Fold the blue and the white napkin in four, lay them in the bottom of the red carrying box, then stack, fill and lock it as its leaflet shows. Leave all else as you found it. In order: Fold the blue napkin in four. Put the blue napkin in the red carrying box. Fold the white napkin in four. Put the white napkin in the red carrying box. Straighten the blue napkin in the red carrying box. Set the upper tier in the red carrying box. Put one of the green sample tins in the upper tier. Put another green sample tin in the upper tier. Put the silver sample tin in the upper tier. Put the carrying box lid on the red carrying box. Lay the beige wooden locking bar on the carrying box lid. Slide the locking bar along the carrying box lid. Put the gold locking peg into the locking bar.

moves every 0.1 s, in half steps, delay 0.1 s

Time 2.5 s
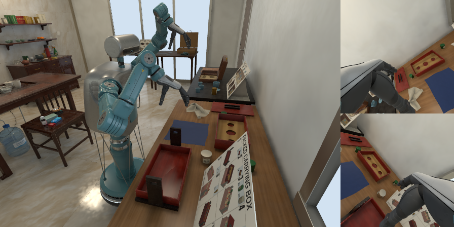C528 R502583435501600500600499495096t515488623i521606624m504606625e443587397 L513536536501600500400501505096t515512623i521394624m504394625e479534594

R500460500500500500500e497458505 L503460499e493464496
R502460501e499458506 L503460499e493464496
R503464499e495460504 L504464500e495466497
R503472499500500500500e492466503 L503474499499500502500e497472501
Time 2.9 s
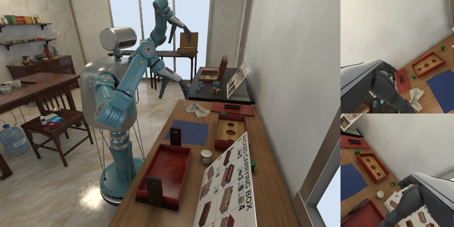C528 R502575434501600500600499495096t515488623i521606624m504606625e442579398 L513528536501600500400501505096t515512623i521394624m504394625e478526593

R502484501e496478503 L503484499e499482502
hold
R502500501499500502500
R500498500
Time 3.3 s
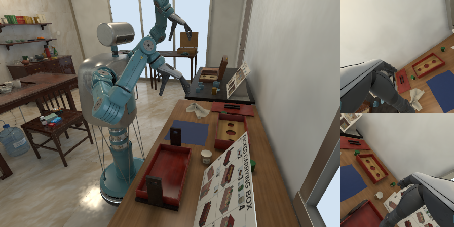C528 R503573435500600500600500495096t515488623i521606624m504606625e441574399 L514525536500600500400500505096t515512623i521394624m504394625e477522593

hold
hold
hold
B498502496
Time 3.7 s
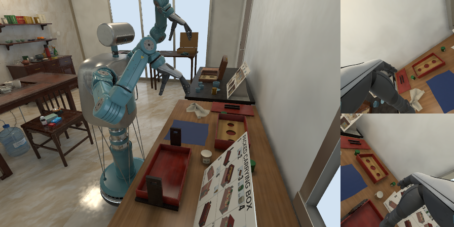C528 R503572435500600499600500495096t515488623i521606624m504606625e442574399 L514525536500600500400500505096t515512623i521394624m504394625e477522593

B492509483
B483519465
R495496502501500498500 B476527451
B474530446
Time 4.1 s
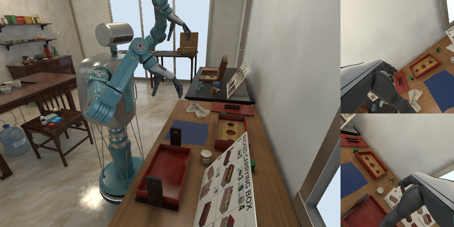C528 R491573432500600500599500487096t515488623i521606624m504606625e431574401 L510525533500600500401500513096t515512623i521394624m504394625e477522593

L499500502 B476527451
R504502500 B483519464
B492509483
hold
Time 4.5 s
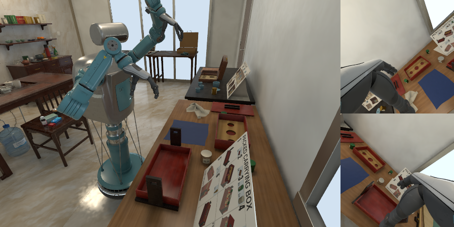C528 R469572433501600500597499474096t515488623i521606624m504606625e402574409 L500525530500600500403500526096t515512623i521394624m504394625e476522593

hold
hold
hold
hold
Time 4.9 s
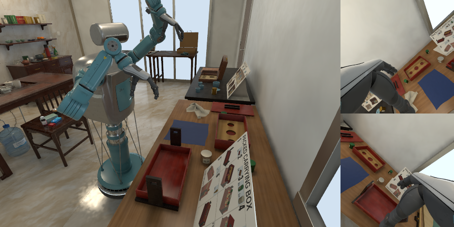C528 R469572432500600500597500475096t515488623i521606624m504606625e402574410 L501525529500600500403500525096t515512623i521394624m504394625e476522593

hold
R510512507t500501501i500499501m500498500e498498499 L505524498t500499500i500501500m500502500e507506513
R519526516t500507501i500493501m500493500e496498498 L512548499t500493501i500507501m500507500e513514527
R530542525t500511501i500488501m500488500e506508501 L521574499t500488501i500512501m500512500e515518540
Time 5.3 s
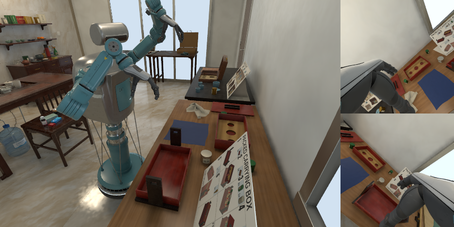C528 R471574433500600500597500475096t515489623i521604625m504605625e402574410 L501528529500600500403500525096t515511623i521396625m504395625e477522593

R538552531t500515501i500486500m500488500 L524592497t500485501i500514501m500512500e514518543
R542560536500502500500t500513500i500488500m500488500 L527602496500502500500t500487500i500512500m500512500e520530540
R543562538t500512500i500488500m500488500 L527604496t500488500i500511500m500512500e527544530
R545564539t500513500i500487500m500488500 L527606496t500487500i500511500m500512500e530552520
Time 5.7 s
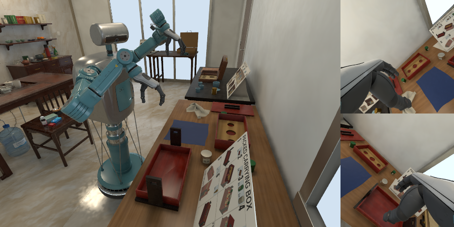C528 R478585440500600500596500474067t515506624i521587625m504589625e405577411 L507547528500600500403500526068t515494624i521413626m504411625e480527602

R548564538t500506500i500490500m500488500 L527606496t500489500i500510500m500512500e527554517
R546564537t500504500i500495500m500495500 L527604496t500494500i500503500m500501500e525554513
R545564539t500503500i500498500m500496500 L527604496500502500500t500501500i500502500m500501500e522554509
R543564538501502498500t500503500m500498500 L527604496t500502500i500501500m500501500
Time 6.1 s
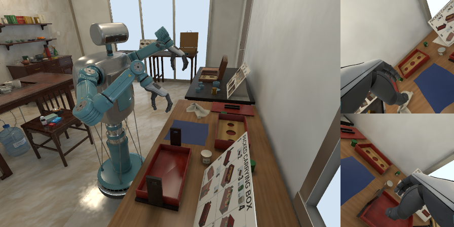C528 R488599448500600500596500474047t515514624i521576625m504578625e413584414 L512570527500600500404500526047t515483624i521422626m504420625e486538605

R543566538t500499500i500499500m500499500 L527606496t500491499i500508499m500506499
R544564537t500504500i500496500m500498500 L527604496t500498500i500502500m500502500
R544566537500500500500t500502500i500499500m500499500 L526604498t500496500i500503500m500502500
R542568536t500504500i500499500m500498500 L526604498500502500500t500502500i500498500
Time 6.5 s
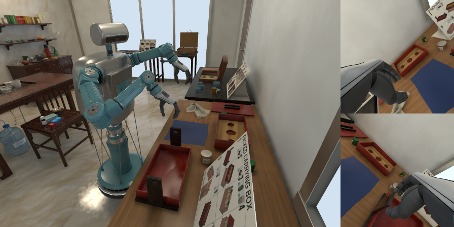C528 R498613456500600500596500473042t515517625i521573625m504575625e420592420 L518592527500600500404500527040t515480624i521426625m504424625e490550607

R541570535500502500500t500501500i500502500m500501500 L527604496
R540570532m500501500 L527606496
R538570531t500499500 L525606495
R534572529 L525604495e502552492
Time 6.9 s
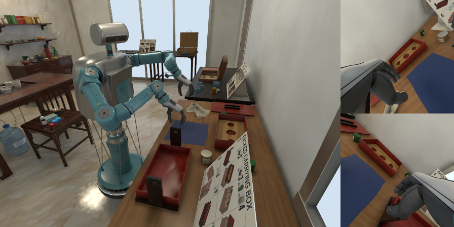C528 R506627463500600500596500472041t515519625i521575625m504576625e426599427 L523614526500600501404500528041t515481624i521425625m504425625e492563606

R534574529 L527604496498502499500e500550491
R534574529 L527604496e498552487
R533574528500502500500 L527606496e495556484
R528572524 L524602497e494554481
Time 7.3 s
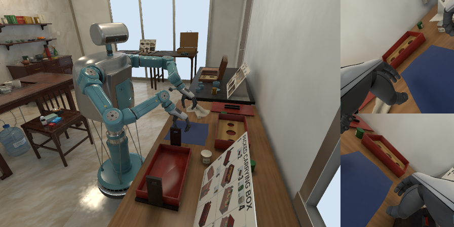C528 R514643469499600500596501472042t515518625i521575625m504576625e430606434 L529637525500600500404500529041t515481624i521425625m504425625e492574604

R522566518 L522596498
R514554512 L514576498500502500500
R504538505 L507554499
R499520502 L501528498
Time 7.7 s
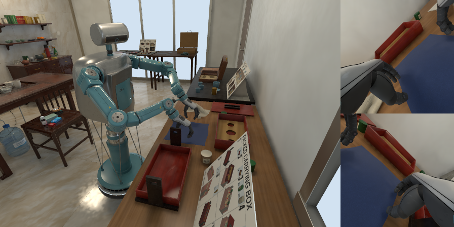C528 R518656473499600500596501471042t515518625i521575625m504576625e432611441 L533655525499600500404499529041t515481624i521425625m504425625e491585600

L500510500
hold
hold
hold
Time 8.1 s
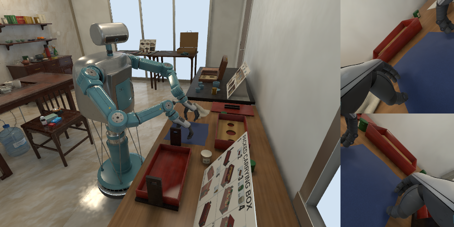C528 R518657473500600500596500471042t515518625i521575625m504576625e432612441 L533657524500600500404500530041t515481624i521425625m504425625e490587599

R503514499501500498500 L500514500500498500500
R505528498 L499528502
R505530498 L499530502500498500500
R503522499 L499522502
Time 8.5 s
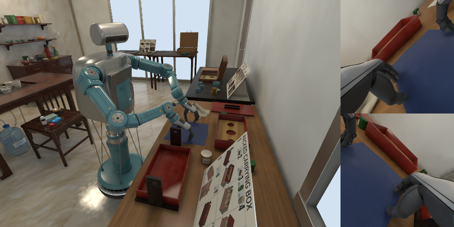C528 R518661473500600500596500471042t515518625i521575625m504576625e431613442 L533661525500600500404500529041t515481624i521425625m504425625e490589599

R500518500 L500516500
R500514500 L502514501
R500510500
hold
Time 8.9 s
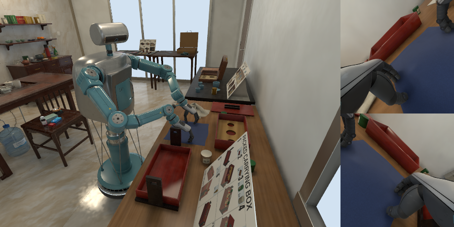C528 R519663473501600500596500471042t515518624i521575625m504575625e431614443 L533664525500600500404500528041t515482624i521425625m504425625e489591598

hold
R500508500t500506500i500495500m500495500 Lt500495500i500504500m500504500
L500508500
Ri500495500 Li500504500m500504500
R498506499t500505500i500495500m500496500 Lt500496500i500504500m500504500
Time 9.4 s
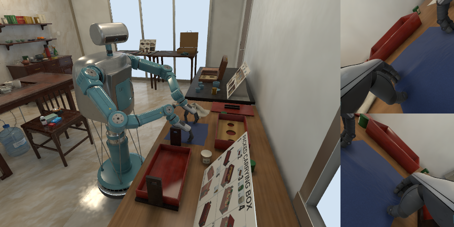C528 R519663473500600501596500471035t515520625i521571625m504571625e431614443 L533664525500600500404500528035t515479624i521428625m504429625e489591598

Rt500505500i500495500m500496500 Lt500496500i500504500m500504500
R501506498498500499500t500505500i500495500m500496500 Lt500496500i500504500m500504500
R501508498t501506500i500495500m500496500 L499506502t500495500i500504500m500504500
Rt500506500i500495500m500496500 Li500504500m500504500
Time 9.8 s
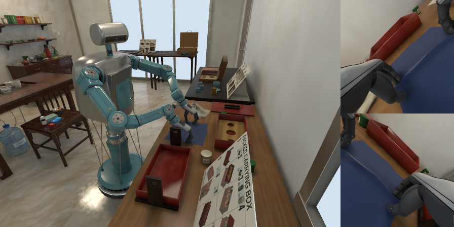C528 R519663473501600500596499471027t515524625i521565626m504567625e431614443 L533664525500600500404500528029t515477624i521433625m504433625e489591598

Rt501507500i500494500m500496501 L499508502t500495500i500504500m500504500
Rt501507499i500494500m500496500 Lt500495500i500504500m500504500
R501506498t501507499i500494500m500495500 Lt500495500i500504500m500504500
Rt500507500i500494500m500494500 L502508501t501494499i500504500m500504500
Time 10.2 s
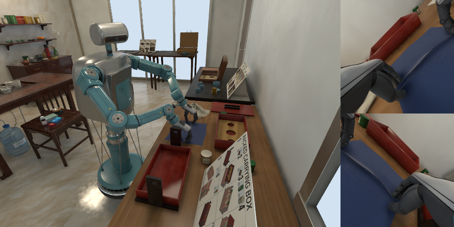C528 R519663473501600500596499471015t515529625i521558626m504562625e431614443 L533664525500600500404500528020t515473625i521438625m504438625e489591598

R501506498t500505500i500494500m500495500 Lt501493499i500504500m500504500
Rt500505500i500493499m500495500 Li500504500m500504500
R499508497t500506500i500493499m500495500 Lt500496500i500504500m500504500
Rt500506500i500494499m500495500 Lt500497500i500504500m500504500
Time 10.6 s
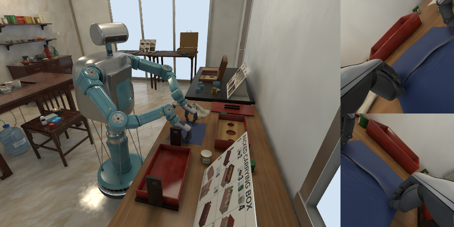C528 R519663473501600500596499471004t515534625i521552626m504555626e431614443 L533664525500600500404500528009t515467624i521443625m504443625e489591598

Rt500502499m500494499 Lt500497500i500504500m500504500
Rm500494500 Lt500496500i500504500m500504500
Rt500509498m500498499 Lt500496500i500505500m500504500
Rt501517496i499493498m500498498 L499510502t500495500i500505500m500505500
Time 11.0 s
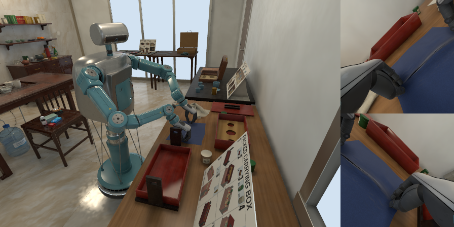C528 R519663473501600500596499471001t515534625i521549625m504550626e431614443 L533664525500600500404500528003t515465625i521447625m504447625e489591598

Rt502524492i498489495m500496496 L499510502t500494500i500505499m500505500
Rt502525491i498487494m500494496 L497510501t500494499m500502499
Ri499487494 Lt501484495i499509496m500505497
R499508497 L497510501t501477491i498514494m500508495
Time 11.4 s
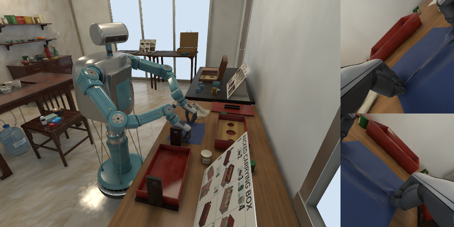C528 R519663473501600500596499471000t512539624i519545624m504547623e431614443 L533663525500600500404500528001t516466626i521450625m504449626e489591598

Rm501497499 Lt502474491i498514494m501509496
hold
hold
hold
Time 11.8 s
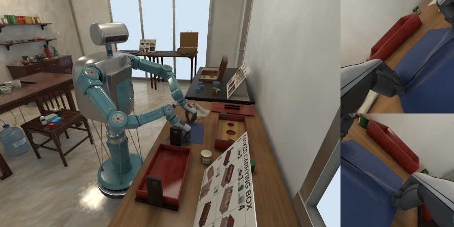C528 R519663473501600500596499471000t511539624i518545623m504548624e431614443 L533663525500600500404500528000t516465626i525454624m505450626e489591598

Lt502475490i494510495
R499506497 L499508502
R499492497 L499496502
R499476497 L499480502m500508496
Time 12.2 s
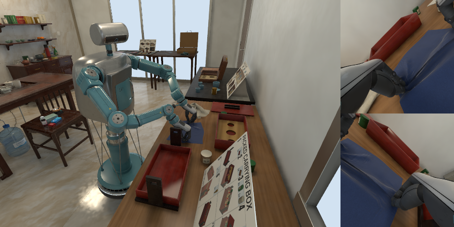C528 R519663473501600500596499471000t511539624i518545623m504548624e431614443 L533663525500600500404500528000t515465626i525455624m505451626e489591598

R501464498 L500466500
R500464500 L500462500
R500476500 L500476500m499508496
Rt506521492i502494497 L500492500
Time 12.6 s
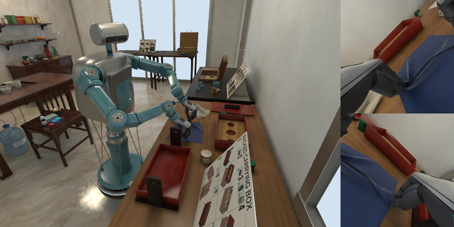C528 R519657473501600500596499471000t511539625i518545623m504547624e431612442 L533657525500600500404500528000t514464625i525456623m505451626e490588600

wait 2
Rt504518493
Rt502508497i500497499m500499500
Rt502502499i500501500m499502501
R503488499i500501500 L503488499
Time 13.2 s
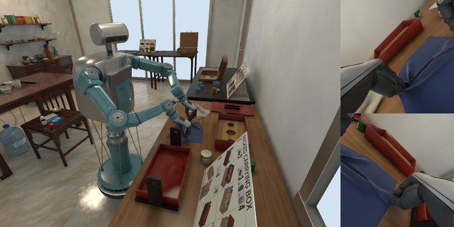C528 R519656473501600500596499471000t513541624i522548625m504549624e432612441 L533656525500600500404500528000t513463625i524457623m503451626e490588600

R507466499t501503499m500501500 L505464498
R518444496501500503500 L517442493501498498500
R537434490m500499500 L536432487e507460486
R553432485500500500500m500499500 L551430484500500500500e508458477
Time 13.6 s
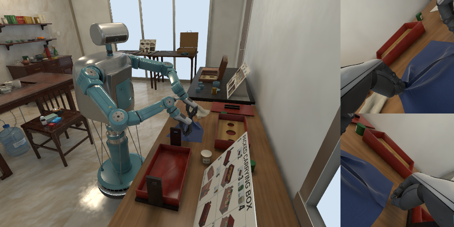C528 R520650472500600500596500471000t514541624i522550625m504550625e434609441 L535650524500600500404500528000t513463625i523459622m503451626e491585600

R556438484 L558436485e505464473
R552444487 L553444485
R548450486 L548452486
R540462487 L538462488
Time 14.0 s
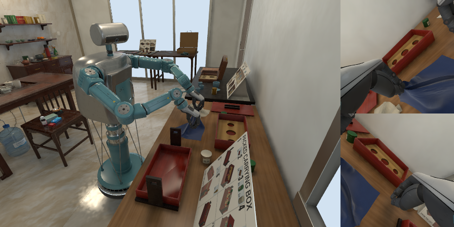C528 R531637469500600500596500471000t514541624i522550625m504550625e443601445 L546636521500600500404500528000t513463625i523459622m503451626e492577594

R529476492 L527476492499500497500
R511498497497500496500 L511498497498500495500
R489524503497500494500 L489526503497500492500
R471548508498500490500i500498500 L471546508497500492500
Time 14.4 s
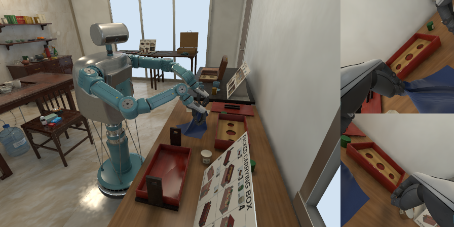C528 R538631467501600500596499471000t514541624i522550625m504550625e447597448 L551631519502600500404502528000t513463625i523459622m503451626e492575590

R460558511498500487500e456542472 L462556512497500489500
R451562513496500487500i499498499 L452562514496500487500
R442562517496500482500t502504499i499498499 L443564518496500482500
R433562519494500477500i499498499 L435562520496500478500e491540538
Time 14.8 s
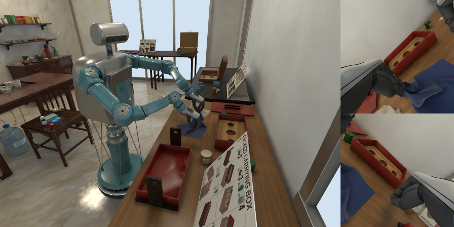C528 R530642469509600497595491471000t514541624i522549625m504550625e438605443 L544642521510599497404510528000t513463625i523459622m503451626e491581597

R426556520493500474500 L428558521493500474500e488544536
R422550525493500474500i500498499 L421552522492500473500e484550535
R419544525492500476500t501503499 L418544523493500474500e481552528
R420536524494500477500 L420536524494500477500e480548521
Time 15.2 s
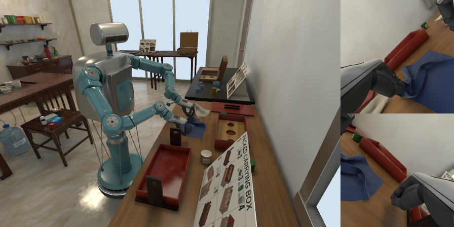C528 R516654474527596493592472472000t514541624i521550625m504550625e422617438 L530654526527596493408528527000t513463625i522459622m503451626e489591605

R421530522495500479500 L421528522495500479500e480544517
R428524521495500484500 L428522521495500484500e481540510
R438518520496500487500 L439518518496500487500e483532507
R455512513496500491500 L455514513497500489500e487524502
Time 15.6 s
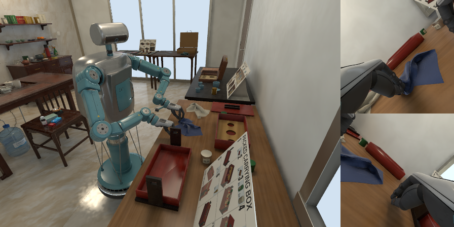C528 R500660478541591489587457474000t514541624i522550625m504550625e408624437 L514660530542590489413543525000t513463625i522460622m503451626e485600609

R478506504 L477508506
hold
R502502501500500500500
hold
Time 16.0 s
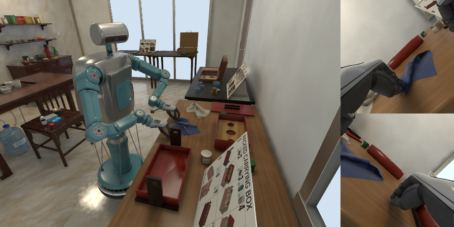C528 R494662480545588488585453475000t514541624i522550625m504550625e403625436 L508661532546588487416548524000t513463625i522460622m503451626e483604610

R500500500
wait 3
R503500499 L500502500
hold
hold
